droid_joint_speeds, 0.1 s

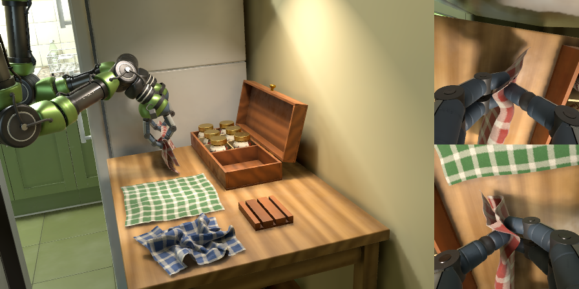R joints -43 -3 107 -31 -69 -137, 441 29 105, 11 1 -99, -99 -3 -11, 0, tips 0 -5 141, 12 6 144, -12 6 144. L joints -7 -15 119 -14 -61 -161, 448 207 105, 9 2 -100, 98 18 9, 0, tips 0 6 140, 12 -5 144, -12 -6 144. Torso joints 705. Base. Camera 423 -1239 522, 14 93 -33, 98 -17 -7

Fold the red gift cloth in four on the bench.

[-0.27, -0.26, 0.01, -0.46, 0.25, 0.48, 1.00, 0.000, 0.000, 0.000, 0.000, 0.000, 0.000, 0.000, 0.000, 0.000, -0.13, -0.37, 0.03, -0.38, 0.58, 0.41, 1.00, 0.000, 0.000, 0.000, 0.000, 0.000, 0.000, 0.000, 0.000, 0.000, 0.000, 0.000, 0.000, 0.00]
